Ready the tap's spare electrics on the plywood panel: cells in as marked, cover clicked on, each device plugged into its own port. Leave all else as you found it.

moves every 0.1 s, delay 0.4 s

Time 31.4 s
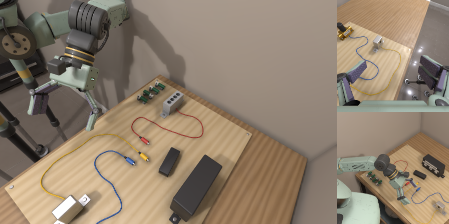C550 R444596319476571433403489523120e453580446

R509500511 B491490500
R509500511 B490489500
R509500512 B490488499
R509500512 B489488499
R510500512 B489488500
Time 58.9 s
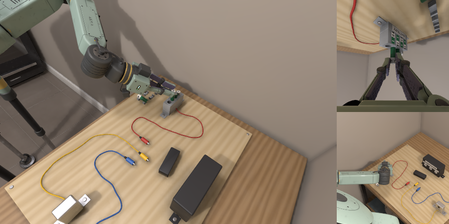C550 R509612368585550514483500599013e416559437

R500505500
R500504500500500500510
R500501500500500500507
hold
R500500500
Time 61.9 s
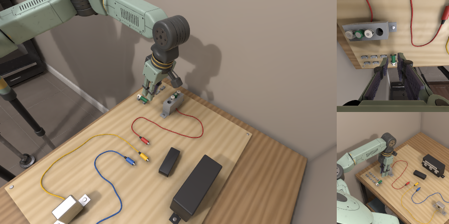C550 R494619371479596517437500422023e436561418

hold
hold
hold
R498509502500500500495
R496518504
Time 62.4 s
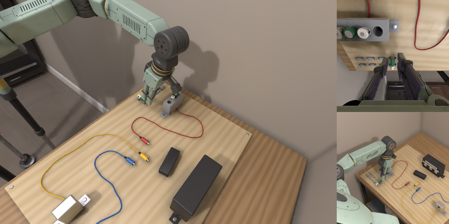C550 R493622372478596517438500421023e436561418

R495519504
R497513503
R498507501
hold
hold
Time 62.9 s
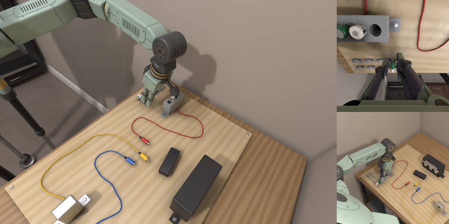C550 R492628373478596517438500421018e435564420

R499502500500500500491
R499502500500500500491
R500502500500500500491
R500501500500500501493
hold
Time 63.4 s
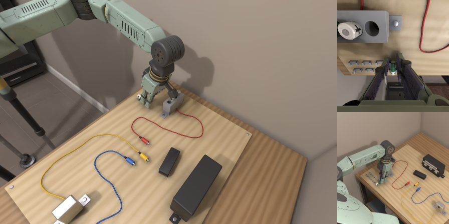C550 R492629373479596517438500421018e435564421

R500501500500500500500
hold
hold
R500488500
R501475500501498497500
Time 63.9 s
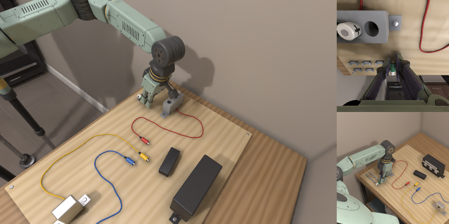C550 R491629373478596517438500421013e435564420

R507466498504492485500
R513466495507486473500
R517470493508481464500e481476509
R517477492506478459500e486498514
R516482492502478457500e490507515
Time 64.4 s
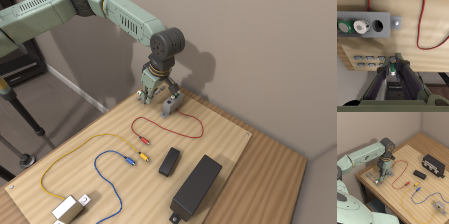C550 R493621373486597518443507418013e433558421

R516482492499479455500e491501510
R514483492496482455500e493496505
R512485492493484455500e499502502
R511487493491487456500
R509491494491491460500
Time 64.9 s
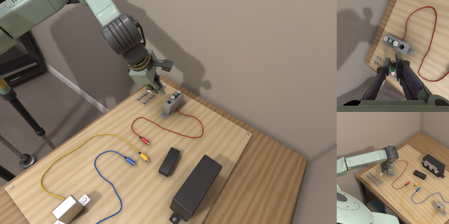C550 R502608369548582532498537407013e426553427

R507501495492494468500e512511493
R504512496494497479500e512510492
R502515498497498490500
R501512500
R500507501
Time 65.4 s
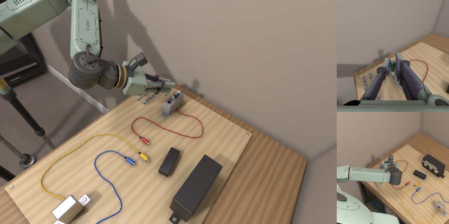C550 R507602365586535536537506407013e428557426

hold
hold
hold
hold
hold
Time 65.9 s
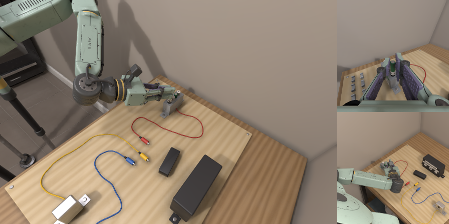C550 R507608364589528537539500408013e431561424

R501502500
R501503500
R500504500
R499505500
R500505500
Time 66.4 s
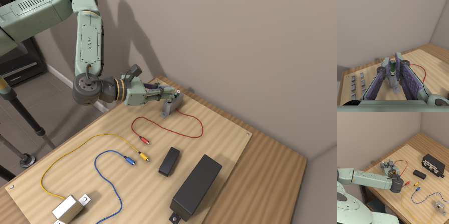C550 R507608364589528537539500408013e431561424

R500505500
R500505500
R500505500
R500505500
R500505500
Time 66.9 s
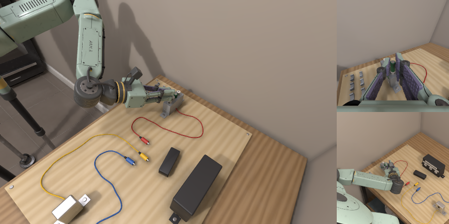C550 R507610364589528537539500408013e432563424

R500505500
R500505500e501499498
R500505500e501494497
R500505500e501492496
R500504500e501490496
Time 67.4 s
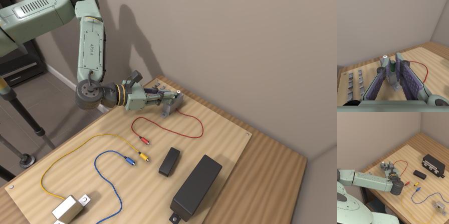C550 R507613364589528537539500408013e433564424

R500504500500500500510e501493496
R500502500500500500507
hold
hold
hold
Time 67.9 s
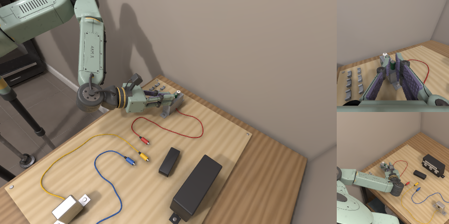C550 R507616364589528537539500408013e433561422

hold
R497488498500501500500
R495477493500502502500
R494479477501508511503
R496487459501515519500e496490500
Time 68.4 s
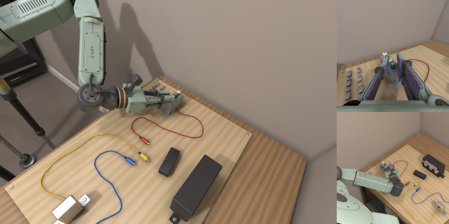C550 R507616364589528537539500408020e433561421

R498496450501521522500e501504501
R500503446500525522540
R501506444498528520540
R501507443497531518540
R501509448496530514540
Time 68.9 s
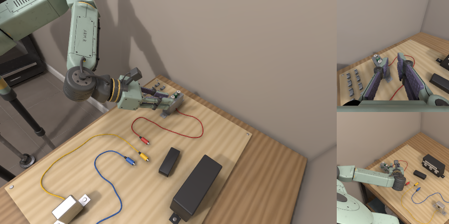C550 R505608349585548520518509402023e431556422

R503512454495527509540
R506518467496519505540
R508522481498511503540
R507520491499505501534e506511496
R504513497
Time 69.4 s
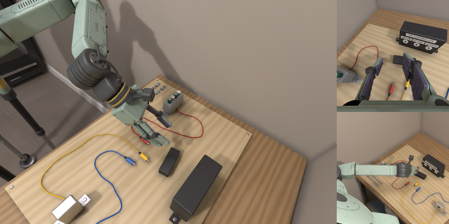C550 R505612321567571477465503406059e435562420

R501506499
hold
R500501500
hold
hold
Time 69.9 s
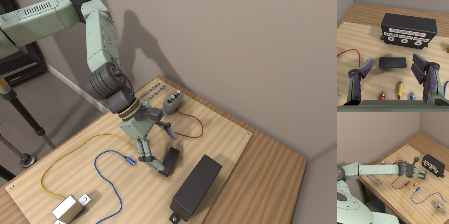C550 R508620315562572469456500410102e438567418

hold
R504507499
R507515497
R507518497
R506516497500500500492
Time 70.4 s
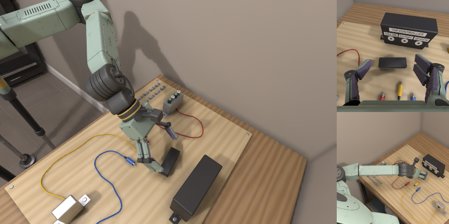C550 R508620315562572469456500410102e438567418

R505512498
R503509498
hold
R500501500
hold
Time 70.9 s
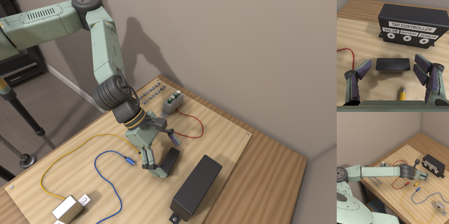C550 R511628314562572469456500410097e440572416

R500500501500500500481
hold
R500500500
hold
hold
